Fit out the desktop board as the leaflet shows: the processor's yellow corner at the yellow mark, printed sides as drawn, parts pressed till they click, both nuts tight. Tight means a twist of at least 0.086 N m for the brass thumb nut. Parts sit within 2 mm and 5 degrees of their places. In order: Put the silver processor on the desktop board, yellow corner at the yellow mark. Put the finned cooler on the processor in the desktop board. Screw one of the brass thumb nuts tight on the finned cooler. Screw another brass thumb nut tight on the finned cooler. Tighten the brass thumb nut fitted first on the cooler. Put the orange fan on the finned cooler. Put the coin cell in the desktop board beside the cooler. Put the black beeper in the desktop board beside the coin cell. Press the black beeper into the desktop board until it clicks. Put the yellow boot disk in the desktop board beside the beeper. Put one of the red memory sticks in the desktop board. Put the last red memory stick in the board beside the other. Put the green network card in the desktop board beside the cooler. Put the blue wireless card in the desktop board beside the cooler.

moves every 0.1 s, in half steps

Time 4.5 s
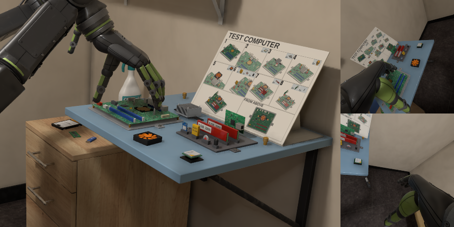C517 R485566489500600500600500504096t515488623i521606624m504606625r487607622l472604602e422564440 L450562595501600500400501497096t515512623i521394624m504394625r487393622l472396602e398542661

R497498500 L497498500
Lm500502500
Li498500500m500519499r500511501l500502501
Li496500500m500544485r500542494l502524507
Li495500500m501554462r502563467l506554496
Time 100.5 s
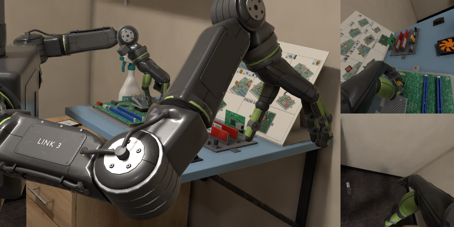C517 R553566449500600500599500514096t515488623i521606624m504606625r487607622l472604602e496564394 L495606628500600500401500515010t516466624i523440626m505444625r490457556l478458551e399570623

L496498495500412500500t499504500m501492500r500501504l500501503
L498496497500408500500t499502500i500499500m501493500r500502507l501502505
L500496500501406502500m501498500l501501503
L502498499501404502500t500499500m501501500r500500503l500500503
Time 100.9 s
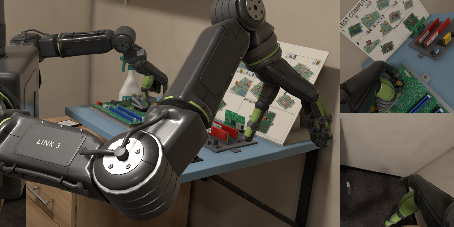C517 R553566449500600500599500514096t515488623i521606624m504606625r487607622l472604602e496564394 L495605628499600499413499450019t515470624i524437626m506435625r490459562l478460556e398569623

L502498496503398500500r500500502l500500502
L500496497503414500500r500500502
L500496497503454500500r500500502l500500501
Lr500500502l500500501
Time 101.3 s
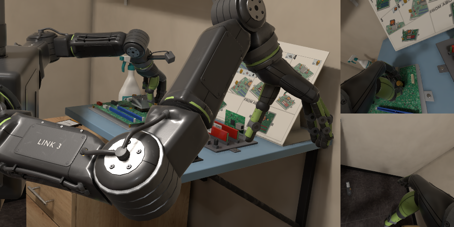C517 R553566449500600500599500514096t515488623i521606624m504606625r487607622l472604602e496564394 L495605627500600500454500411017t515469624i524437626m506437625r490459565l478460558e409568624

L497498500r500501501
Lr500501501
L499498498l501501501
Lt500496500i500506499m500504500
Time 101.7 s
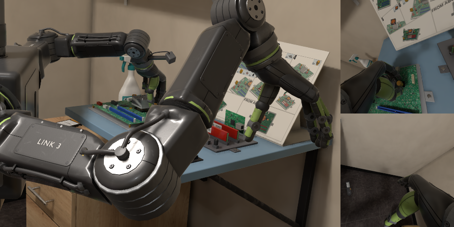C517 R553566449500600500599500514096t515488623i521606624m504606625r487607622l472604602e496564394 L495605628500600500455500411017t515469624i524437626m506437625r490460566l478461559e409568624

hold
Lt500496500i500505500m500504500
L499498498497500500500t500496500i500499500m500504500
Lt500501500m500504500
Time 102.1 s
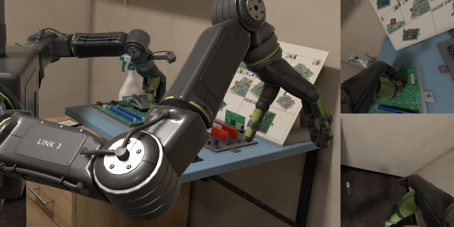C517 R553566449500600500599500514096t515488623i521606624m504606625r487607622l472604602e496564394 L495605628500600499455499411009t515465625i524440626m506442625r490460566l479461559e410568624

L499498498500502500500t500497499i499504499m500501499
Lt501487495i499509498m500505497r500500498l500500498
L499498496500510500500t502481493i498511497m499507496r500500497l501500497
L498498497500520500500r500500497
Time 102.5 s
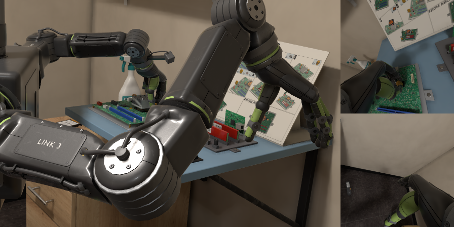C517 R553566449500600500599500514096t515488623i521606624m504606625r487607622l472604602e496564394 L495606627500600499450499414006t515463623i524442626m506442624r490460564l479461557e409568624

L499498498500534500500m499508497r500500497l501499497
L499498498500546500500t502483494i498510496r500500497
L499496498499550498500t501482493i498511496r500500497l500500498
L499498498499552498500r500500497l500500498e466508495
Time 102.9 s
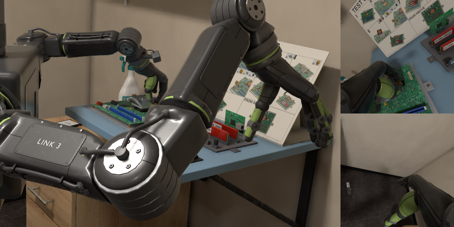C517 R553566449500600500599500514096t515488623i521606624m504606625r487607622l472604602e496564394 L495606628499600499424499435004t517463624i524442626m505444624r490460561l479460554e402569623

L499498498499552498500t500481493l500500498
L500496497502550499500t499481493i498512496r500499497l500499498
L500496497502540499500t497482492i498513495m501506497
L502496496500528500500t496480491i497514494l500499499
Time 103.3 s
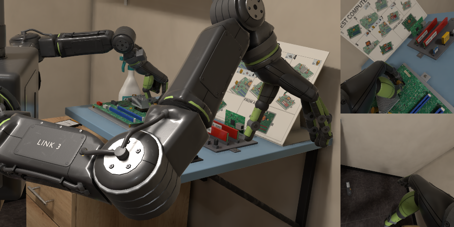C517 R553566449500600500599500514096t515488623i521606624m504606625r487607622l472604602e496565395 L495606628500600500407500463003t520462623i525442626m505445624r490460557l479459552e397570623

L502496496500520500500t496478490i496515494m500507496r500499499l500499499
L502496496499518498500
L500496497499516498500t495478490m500507496r499499499
Re502500499 L500496497500516500500r499499499e500508500
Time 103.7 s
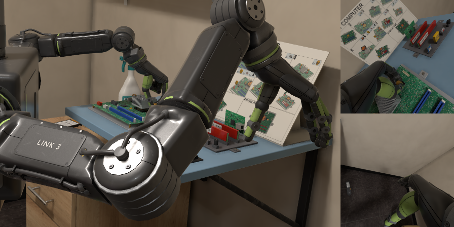C517 R553566449500600500599500514096t515488623i521606624m504606625r487607622l472604602e496565394 L495606628500600500403500475003t519462623i523442626m505445624r490459556l478458551e396570622

L502496496500518500500
L502496496500518500500t494479490r500498499
L502496496500518500500
L502496496500518500500t493479490
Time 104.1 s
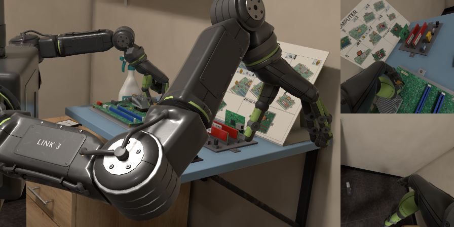C517 R553566449500600500599500514096t515488623i521606624m504606625r487607622l472604602e496565394 L495606628500600500401500488003t519462623i523442626m505445624r490457556l478458551e396571622

L502496496500518500500
L501496494500520500500
L501496494500532500500t492478491
L501496494500544500500
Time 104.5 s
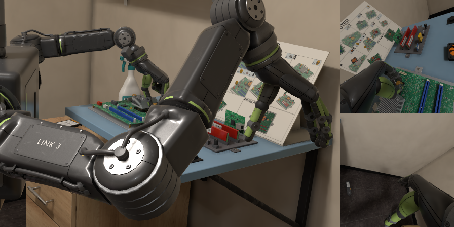C517 R553566449500600500599500514096t515488623i521606624m504606625r487607622l472604602e496565394 L495606628500600500400500509003t519462623i523442626m505445624r490457556l478458551e397570623

L501496494500538500500
L501496494500526500500t491478490
L501496494500520500500
L501496494500518500500
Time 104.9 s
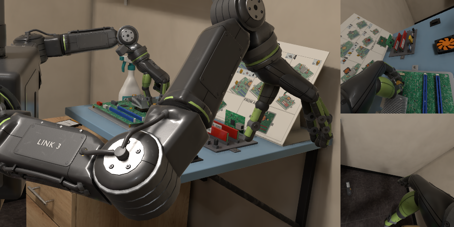C517 R553566449500600500599500514096t515488623i521606624m504606625r487607622l472604602e496565394 L495606628500600500404500527003t519462624i523442626m505445624r490457556l478458551e400570623

L501496494500518500500t490478490m501506497
L501496494500518500500
L501496494500512500500
Lt489478490i498515494
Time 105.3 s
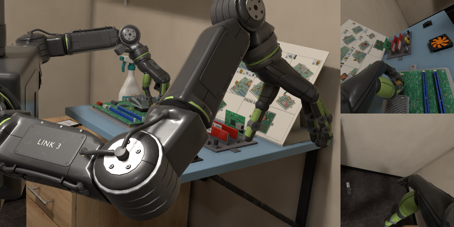C517 R553566449500600500599500514096t515488623i521606624m504606625r487607622l472604602e496565394 L495606628501600500407501536004t519462624i523442626m506445624r490457556l478458551e401569623

hold
hold
L499498498500500500500
hold
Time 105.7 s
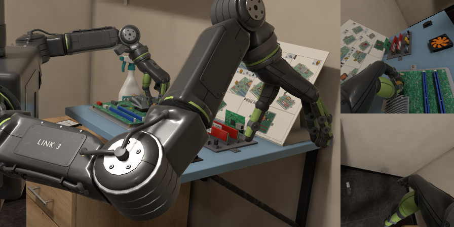C517 R553566449500600500599500514096t515488623i521606624m504606625r487607622l472604602e496565394 L495606628501600500407501536004t518462624i525443625m506445624r490457556l478458551e401569623

hold
hold
L499498498500500500500
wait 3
L499496496501498502500t495484494i497510496m500505498
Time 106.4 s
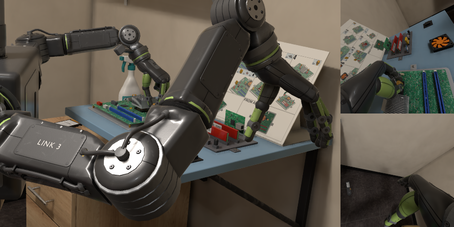C517 R553566449500600500599500514096t515488623i521606624m504606625r487607622l472604602e496565394 L495606628501600500407501536004t518462624i525443626m506444624r490457556l478458551e401570623

L501494494501496502500t497494498i499503499m500502499
L501494494498494501500t500501500i500499500m500499500
L501492494498492501500t499503500i500497500m500497500
L500486493500492500500t499505500i500495500m500495500
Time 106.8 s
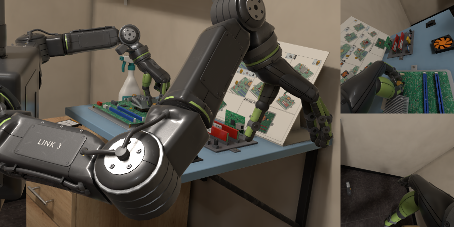C517 R553566449500600500599500514096t515488623i521606624m504606625r487607622l472604602e496565394 L495605628500600500405500531008t519465624i524441626m506442625r490457556l478458551e401569623

L499482496502492499500t497507500i500494500m500492500r500502504l500502504
L499478498500490500500m501493500l500501503
L497476500500490500500t498503500m501496501r500502506l501502506
L499482498i499500500m500500501
